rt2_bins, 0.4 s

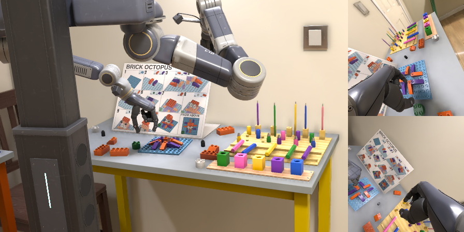R 398 -319 312, 0 0 -100, 99 17 0, 9, tips 15 30 124, 15 64 126, 6 43 74, -10 40 66, -22 40 59. L 402 -70 79, 0 0 -100, -33 95 0, 27, tips 15 -18 125, 15 -76 125, 6 -43 74, -10 -40 65, -21 -40 59. Base. Camera -1179 -675 600, 92 29 -27, 28 -96 -7

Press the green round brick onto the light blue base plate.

0 128 128 128 128 128 128 233 128 128 128 128 128 128 128 128 128 128 128 128 128 128 128 128 144 129 128 128 183 182 128 128 128 128 128 128 128 128 128 128 128 128 128 128 129 128 128 128
